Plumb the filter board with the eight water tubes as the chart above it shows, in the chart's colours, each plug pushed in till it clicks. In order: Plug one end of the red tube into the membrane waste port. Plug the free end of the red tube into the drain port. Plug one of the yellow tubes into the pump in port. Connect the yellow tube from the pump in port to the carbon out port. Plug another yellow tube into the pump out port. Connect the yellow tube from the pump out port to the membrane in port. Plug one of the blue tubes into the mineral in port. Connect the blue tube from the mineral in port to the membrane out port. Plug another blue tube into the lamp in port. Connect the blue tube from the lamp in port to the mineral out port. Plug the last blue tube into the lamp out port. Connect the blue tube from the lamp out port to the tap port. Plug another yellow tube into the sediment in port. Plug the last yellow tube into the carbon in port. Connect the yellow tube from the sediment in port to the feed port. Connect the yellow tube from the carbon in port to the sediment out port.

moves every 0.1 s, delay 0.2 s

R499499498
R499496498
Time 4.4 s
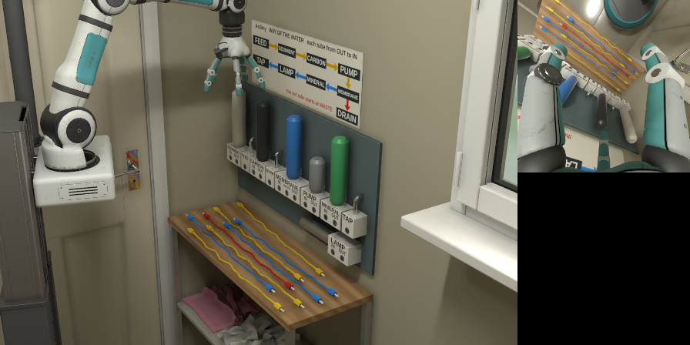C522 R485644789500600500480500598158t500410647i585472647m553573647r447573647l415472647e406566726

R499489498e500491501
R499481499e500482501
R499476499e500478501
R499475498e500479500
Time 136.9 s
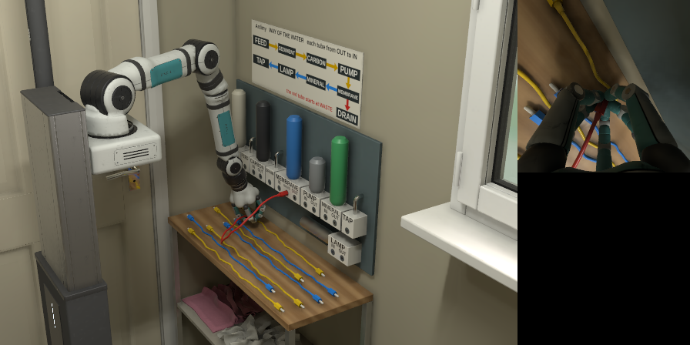C522 R500778834533591527556504418010t500488642i514496644m507510642r493513643l487494643e460624794

R484480474503504497500
R485472472505506495500
R487464470507507494500
R490458469508508493500l531518469
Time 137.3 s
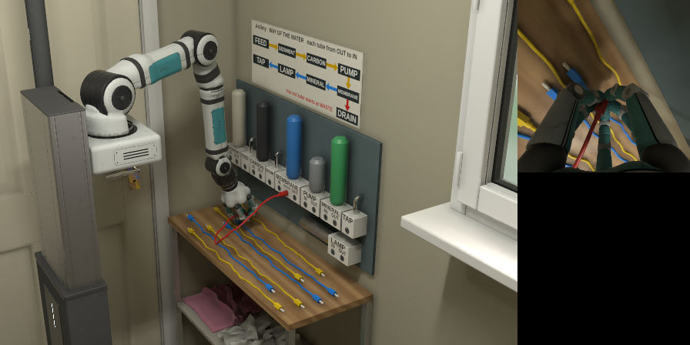C522 R494771825538587530553506415010t500488642i514496644m507510642r493513643l487494643e459617793

R496455469510509491500
R501454470511510490500
R507453474513511490500
R513455479514510489500
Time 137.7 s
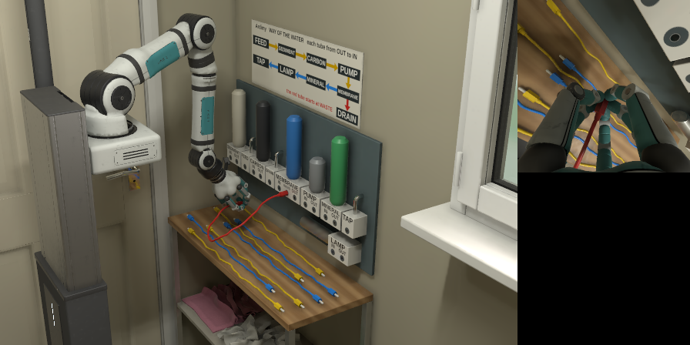C522 R491753812552578536543513411010t500488642i514496644m507510642r493513643l487495643e458604790

R519467489512508489500r516468470l531518469
R521480500509506491500
R518490506506503495500
R513495506
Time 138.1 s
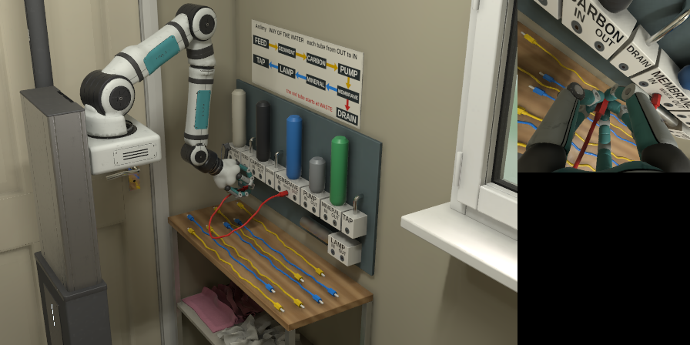C522 R497736806567562541534523409010t500488642i514496644m507510642r493513643l487495643e459596784

R507498502
R504499500
hold
hold
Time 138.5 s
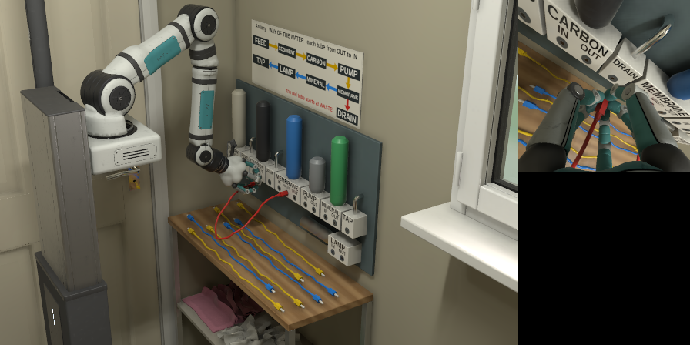C522 R502734808569559542533526409010t500488642i514496644m507510642r493513643l487495643e460596783

R500499499i467512469m485472474l531519469
hold
hold
Rr515467469
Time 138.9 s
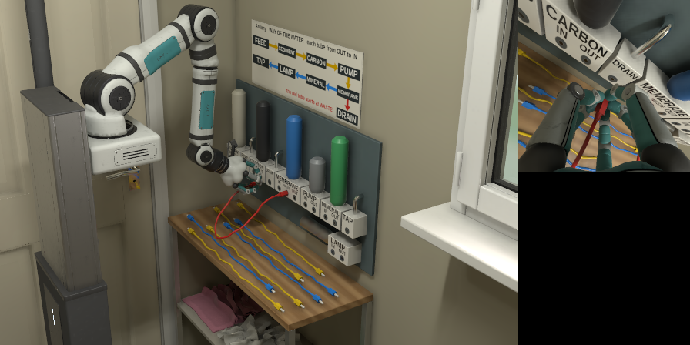C522 R502735808569559542533525409010t500488642i514496644m507510642r493513643l487495643e460596783

R500499500
R506499503499502500500
R511500507499504500500
R512500508
R510501505t500520485l531520468
R507501501500501500500
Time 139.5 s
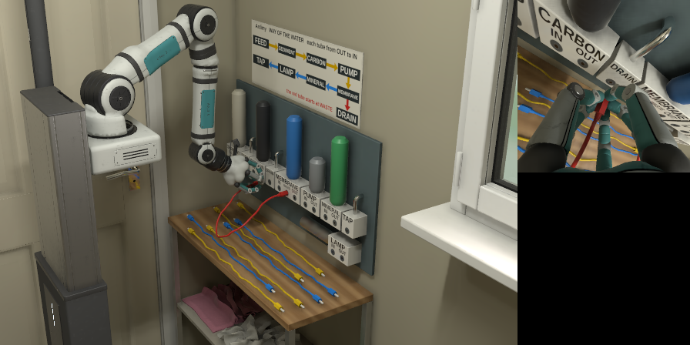C522 R505735810570559540531525408010t500488642i514496644m507510642r493513643l487495643e459596784

R504502499
R503502499
R502502499
R502501499
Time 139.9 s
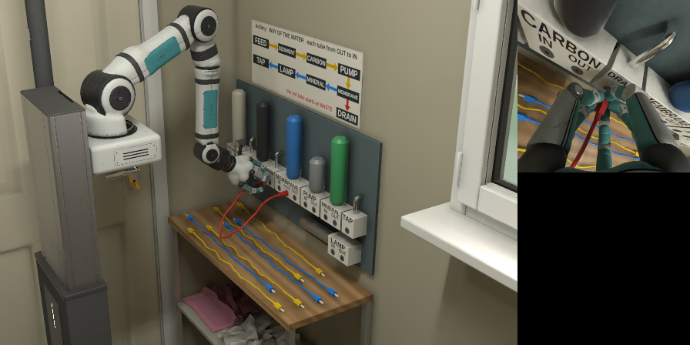C522 R508736812571559538530525408010t500488642i514496644m507510642r493513643l487495643e460597784

hold
R501498500
R502498501
R503498501
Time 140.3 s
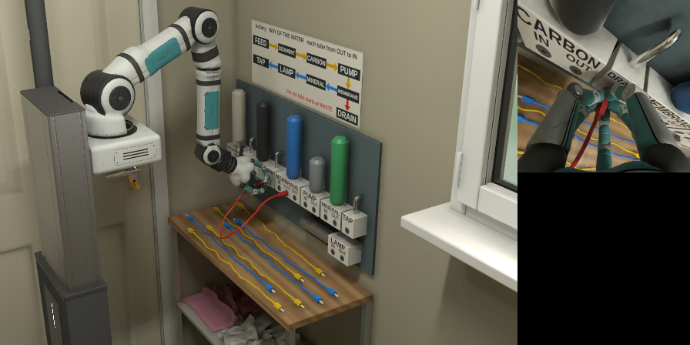C522 R509737812571559538530525408010t500488642i514496644m507510642r493513643l487495643e461598784

R504498501
R505498502
R506499502
R506499502r514466469l531521468
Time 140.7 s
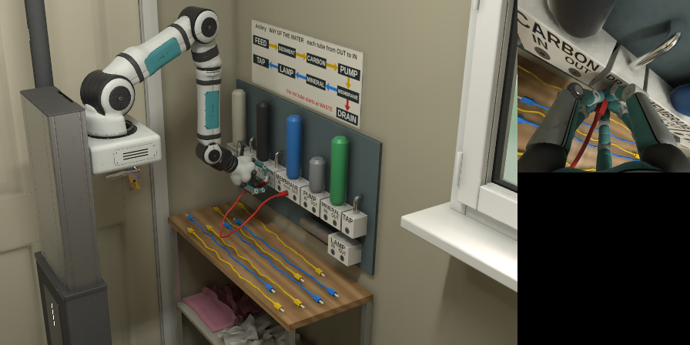C522 R510736812571559538530524408010t500488642i513496643m507510642r493513643l486495643e461598784

hold
hold
R501500499
hold
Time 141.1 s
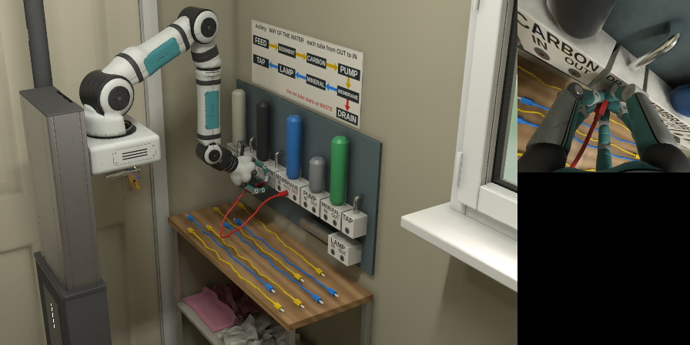C522 R510736813571559538530524408010t500488642i513496643m506510642r492513643l486495643e461598784

hold
hold
R500499499500500500500
hold
hold
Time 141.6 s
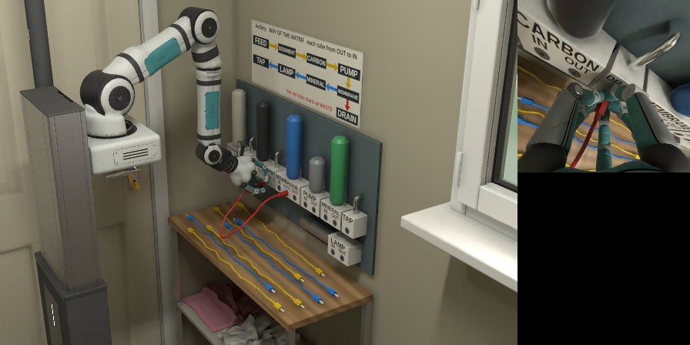C522 R510736812571559539530525408010t500488642i513496643m506510642r492513643l486495643e461598784

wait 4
Rt500519486m486472475r514465468l531522467
Rt500516490i473510477m487478481r514470474l528517474
R502499500t500506497i488505493m495490494r505487493l512508493
R504499501t500499500i499500500m500499500r500500501l500500501
Ri501500500m501500500r499500500l500501500
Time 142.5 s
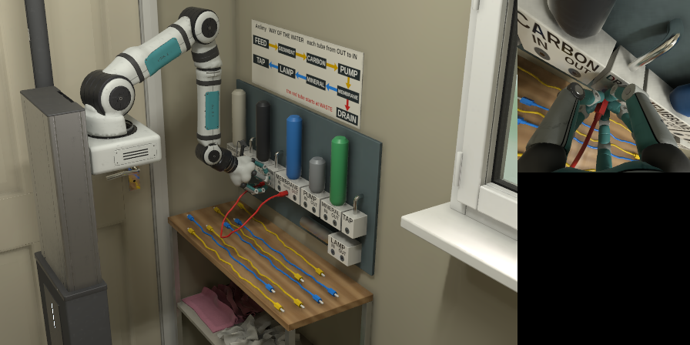C522 R510736812571559539530525408010t500488642i513496643m506510642r492513643l486495643e461598784

R503499500m501500499r500500499l500501499
R501499499t500499499m501500499l500501498
R499499498i503499500
R497499497501500498500
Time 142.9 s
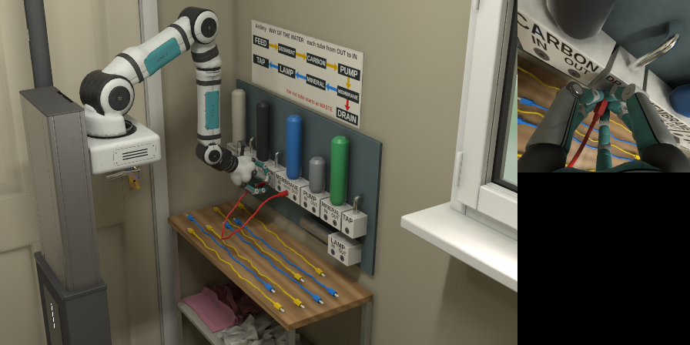C522 R510736813571559539530524408014t500487642i513496643m507512643r490515645l484493645e461598784

R494500495502499496500i503499500r501498498
R492500494503499495500l502502498
R491499494503499495500
R492499494503498495500l502502499
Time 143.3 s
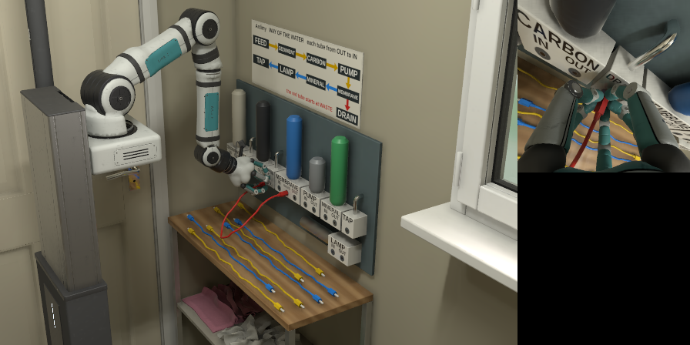C522 R509736812573556540531525408015t500486642i516496643m508512642r491515644l483493644e461600784

R493500494504498495500i499500500l502502499
R496500496503499496500
Rl503502499
Ri499501500r501498499
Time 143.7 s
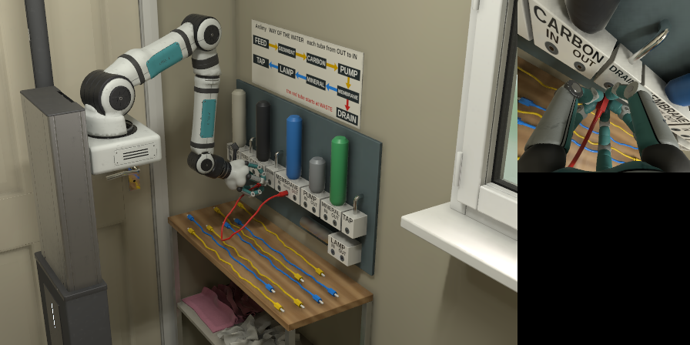C522 R506736810576548544535527410015t500485642i516495643m508512642r491515644l483494644e462604786

Rl503503499
Rr500497499
hold
Rt500501500i498500500m500499500
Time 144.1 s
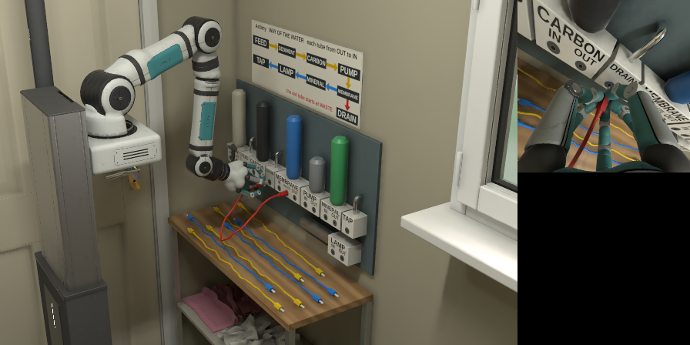C522 R506736810576547545536527411015t500485642i516496644m508512642r491515644l484494644e462606786

R500499499r501497499
Rl503503498
hold
Rl504503498
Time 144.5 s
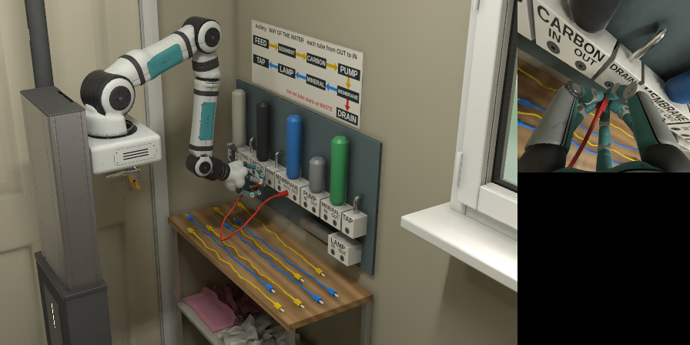C522 R506736810576547545536527411015t500486642i516496644m508512642r491515644l484494644e462606786

Ri498500499m499499500
Rr501496498l504503497
hold
Ri498501498
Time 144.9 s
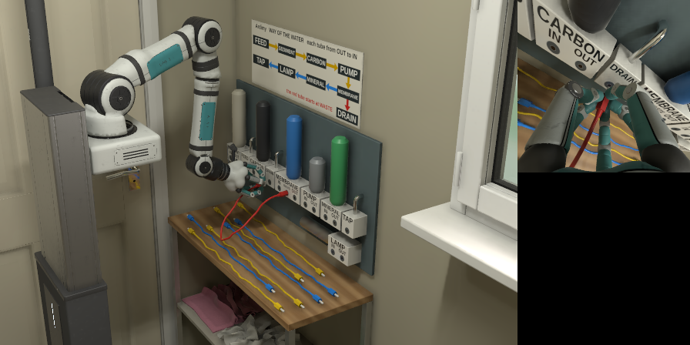C522 R506736810576547545536527411015t500486642i515496644m508512643r491515644l484494644e462606786

Rt500496503i496501499m500499501l504503499
Rt500505498i486504492m493490493r507487492l514505492
Rt500513492i476507483m487481484r513479483l524509483
Rt500516489i474508480m485480481r515477481l527510480
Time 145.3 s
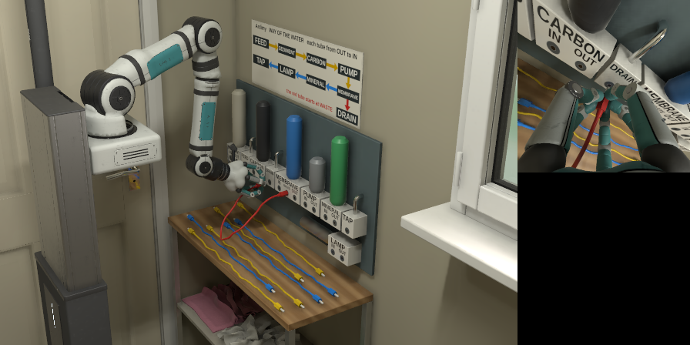C522 R506736810576547545536527411015t500485642i515496644m508512643r491515644l484494644e462606786

Rt500513492i477508482m487483485r512480484l523511482
hold
Rm487483485r512480484l523511482
R499499498t500513491i476509481m487482484r512479483l524511481
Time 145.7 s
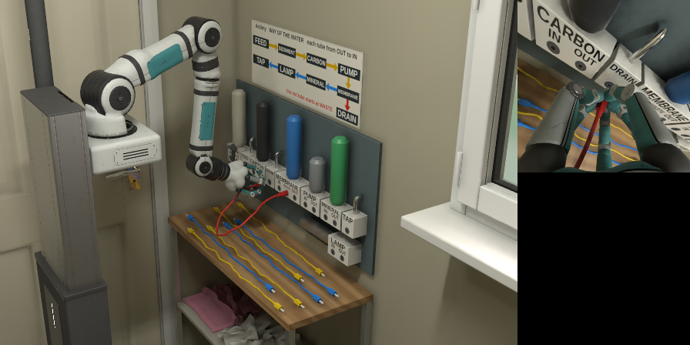C522 R506736810576547545536527411009t500487642i512496643m507509642r493512642l486493643e462606786

Ri475509480m486482483r513479483
R497499497t500514490i475509479m486481482r513478482l525512480
R495499496i474509478r514477481l526512479
R494499495t500515490i473509477m485480481r514477480l527513478
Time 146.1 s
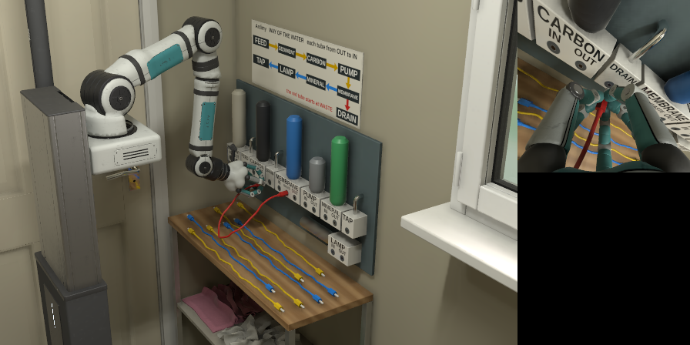C522 R506736810576547545536527411009t500487642i512496643m507509642r493512642l486493643e462606786

R493499495i473510476m485479480r514476479l527513477
R492499494t500516489i472510475m484479479
R491499493r515475478l528513476
R493499494t500517488i471510474m484478478r515475477l529514475
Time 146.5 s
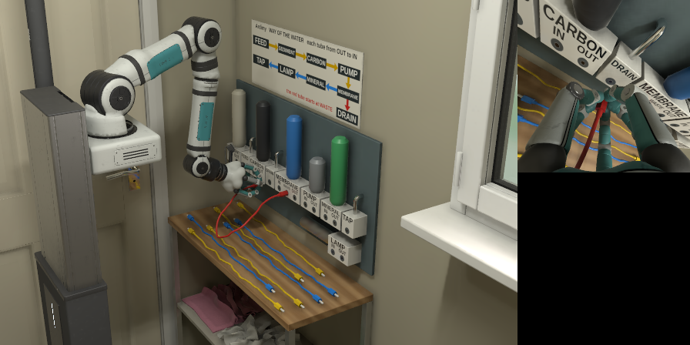C522 R503736809576547545536527411009t500488642i512496643m507509642r494512642l487494643e462606787

R496499496i470511473m483477477r516474476l529514474
R498499497t500518487i470511472m483477476r516473475l530514473
Ri469511471
Ri469511470m482476475r516472474l531515472
